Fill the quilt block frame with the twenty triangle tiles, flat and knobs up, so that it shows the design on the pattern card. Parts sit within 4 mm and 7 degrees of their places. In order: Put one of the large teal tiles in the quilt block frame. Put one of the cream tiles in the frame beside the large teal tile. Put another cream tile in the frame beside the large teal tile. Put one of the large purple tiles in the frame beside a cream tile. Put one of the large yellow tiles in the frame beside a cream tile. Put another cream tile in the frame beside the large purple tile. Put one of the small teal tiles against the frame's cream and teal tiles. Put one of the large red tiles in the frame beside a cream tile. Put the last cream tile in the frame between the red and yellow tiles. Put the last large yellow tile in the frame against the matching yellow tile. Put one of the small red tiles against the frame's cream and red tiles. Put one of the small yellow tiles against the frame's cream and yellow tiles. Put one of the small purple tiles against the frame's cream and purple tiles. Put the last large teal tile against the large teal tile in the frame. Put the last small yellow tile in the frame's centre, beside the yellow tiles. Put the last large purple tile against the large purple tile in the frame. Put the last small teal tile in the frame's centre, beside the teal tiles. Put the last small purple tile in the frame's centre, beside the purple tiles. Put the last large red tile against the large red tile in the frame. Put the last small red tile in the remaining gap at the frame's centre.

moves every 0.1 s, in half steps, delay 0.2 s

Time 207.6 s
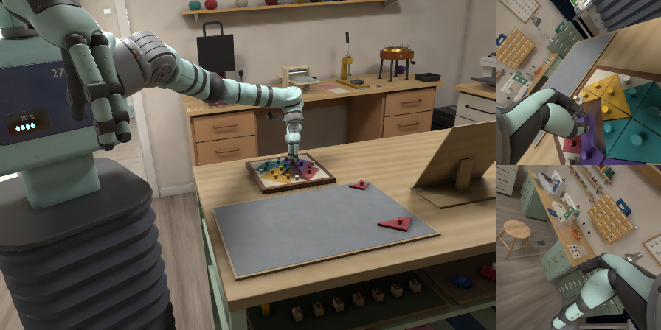C524 R465523328499600500563501422081t513490603i518589604m503590605e377477330 L531620535500600500497500600004t513469605i520453605m506454605e469556533

L498518499
L498518499
L498514501
L499508504
L500502506
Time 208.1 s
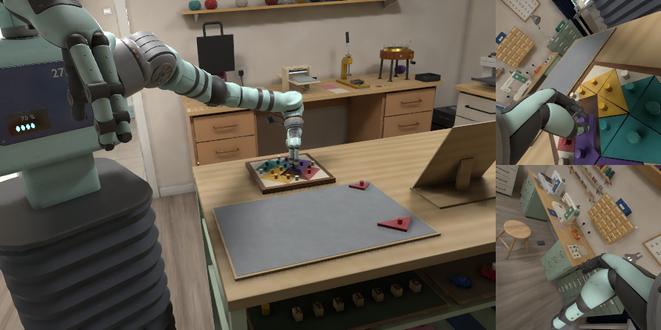C524 R465523328499600500563501422081t513490603i518589604m503590605e377477330 L532624535500600500496500600004t513469605i520453605m506454605e471558531

L500498508
L500498508
L500498506
L499498502
Lt500495498m500502499
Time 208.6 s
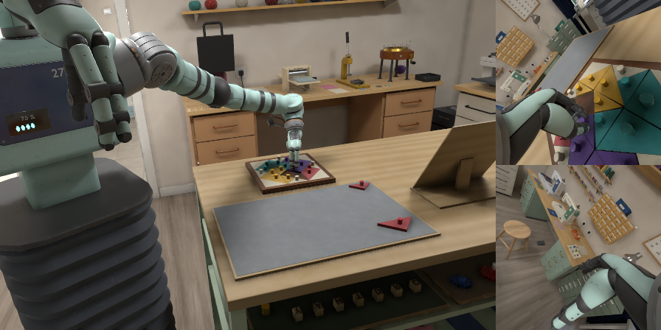C524 R465523328499600500563501422081t513490603i518589604m503590605e377477330 L532626537500600500496500600004t513469605i520453605m506454605e474559529

Lt500498500i500501500m500501500
Lt500501500i500499500m500499500
L498498499t500501500
Lt500502500i500498500m500498500
Lt500503500i500497500m500497500
Lt500506500i500494500m500493500
Lt499506500i500494500m500495500
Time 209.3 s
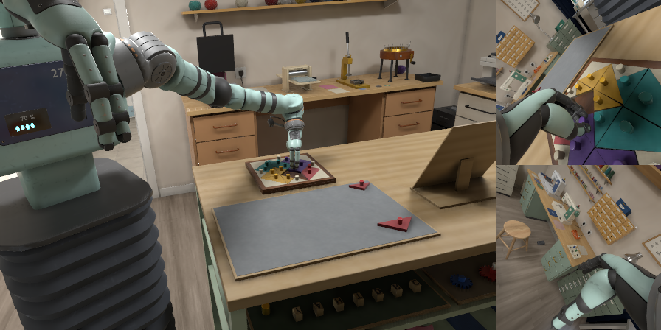C524 R465523328499600500563501422081t513490603i518589604m503590605e377477331 L532626537500600500496500600007t514471605i520451606m506452605e474559529

Lt499506500i499495500
hold
hold
L498490499
L498480499t499501500i500501500m499499500
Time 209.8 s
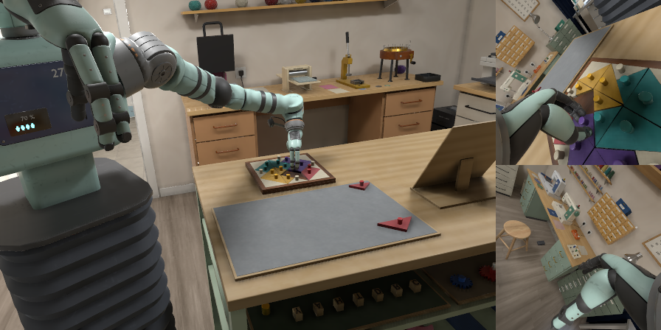C524 R465523328499600500563501422081t513490603i518589604m503590605e377477330 L532626537500600500496500600019t513477605i520444605m506447605e474559529

L498470499t500498500i501502500
L497464497
L504468485498496499500
L516474467498492499500t500499500
L528482446500490500500
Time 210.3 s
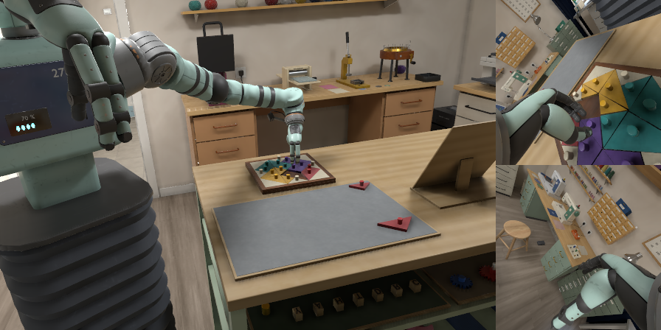C524 R465523328499600500563501422081t513490603i518589604m503590605e377477330 L533620536500600500495500600018t513476605i520446605m505446605e471556532

L538488428500486500500t500502500i500498500m501498500
L548494412500482500500
L554496399498480499500
L556496393499478498500
L558496394499478498500
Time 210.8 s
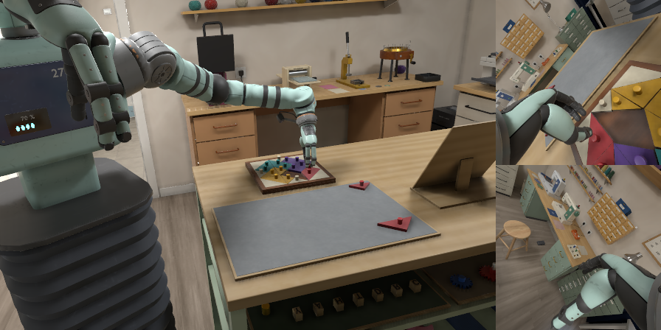C524 R465523328499600500563501422081t513490603i518589604m503590605e377477330 L543618518499600501483499598020t513477605i520444605m506444605e472557531

L558494394499478498500
L558494394499478498500
L557496396498478499500
L557496396498478499500
L558496394501480498500
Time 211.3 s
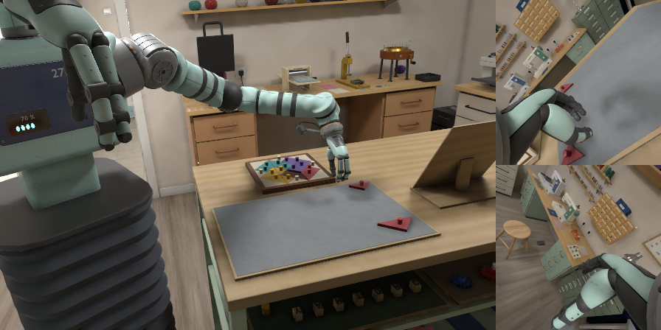C524 R465523328499600500563501422081t513490603i518589604m503590605e377477331 L560617488500600500463500593021t513478605i520444605m506444605e482561523

L558496394501480498500
L557494396499478498500
L557494398499478498500
L549500408501480498500
L541504424501484498500
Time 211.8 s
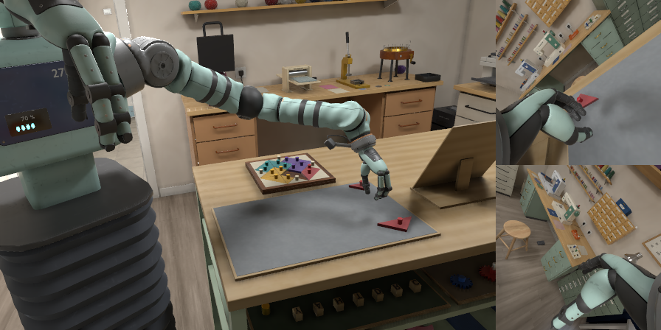C524 R465523328499600500563501422081t513490603i518589604m503590605e377477331 L576618460499600500445500584021t513478605i520444605m506444605e497563507

L528508446499488498500
L516508467
L506504487501498498500
hold
hold
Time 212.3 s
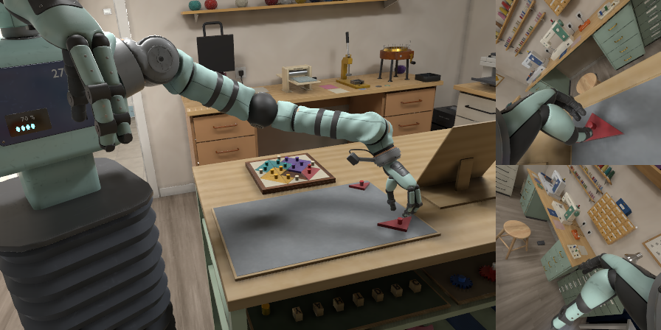C524 R465523328499600500563501422081t513490603i518589604m503590605e377477331 L585620444500600500436500577021t513478605i520444605m506444605e505565490

hold
hold
hold
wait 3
L496504501
L496514501
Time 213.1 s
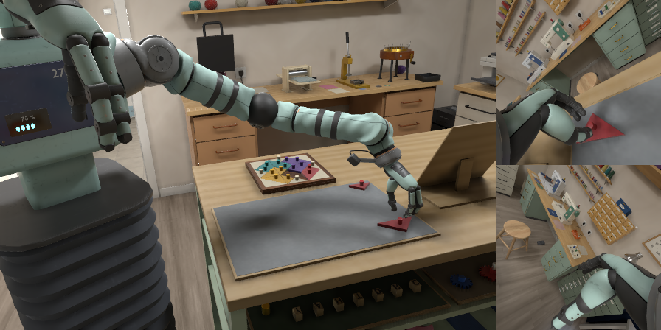C524 R465523328499600500563501422081t513490603i518589604m503590605e377477331 L585620444500600500436500577021t513478605i520444605m506444605e505565490

L498520501
L498522501t500499500i500501500
L496516501t500494499i499503499m499502499
L496508501t500497500i500503500m500502500
L498502501t500495500i500505500m500505500
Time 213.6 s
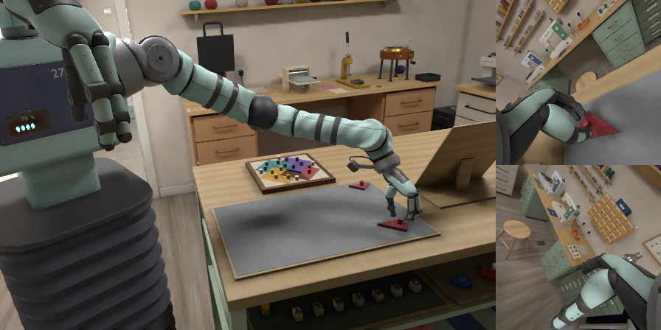C524 R465523328499600500563501422081t513490603i518589604m503590605e377477331 L585626444500600500436500577020t513477605i520445605m506444605e505567487

hold
Lt500496500i500505500m500505500
L496496499t500496500i500505500m500505500
Lt500496500i500505500m500505500
Lt500501500i500506500m500505500
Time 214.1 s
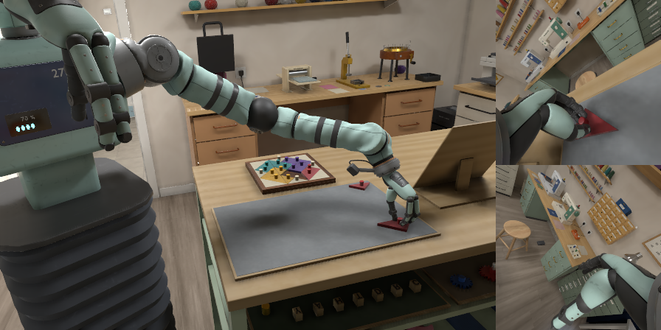C524 R465523328499600500563501422081t513490603i518589604m503590605e377477331 L585627444500600500436500577009t513471604i520450605m506449605e505567487

Lt500496499i499502499m500501499
Lt501493497m499501498
hold
L498494501t501492498i499503499m500503499
L498484501t501494499i499504499m500504499
